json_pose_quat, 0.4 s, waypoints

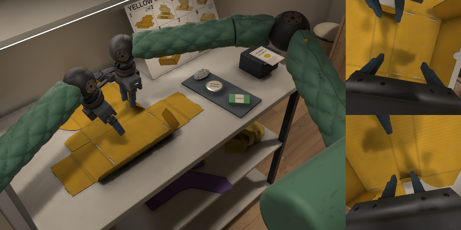R 836 -11 68, 1 4 -100, 99 14 1, 37. L 764 89 78, 4 -31 -95, -99 -13 0, 99. Camera 2 328 841, 61 -38 -69, -55 -83 -3
{"right": {"position": [0.836, -0.011, 0.068], "rotation": [0.010, -0.656, -0.754, -0.017], "gripper": 0.037}, "left": {"position": [0.764, 0.089, 0.078], "rotation": [0.104, 0.741, -0.652, 0.122], "gripper": 0.099}}

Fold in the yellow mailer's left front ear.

{"right": {"position": [0.780, 0.014, 0.058], "rotation": [0.045, -0.656, -0.753, -0.042], "gripper": 0.073}, "left": {"position": [0.700, 0.119, 0.128], "rotation": [0.075, 0.746, -0.656, 0.085], "gripper": 0.089}}
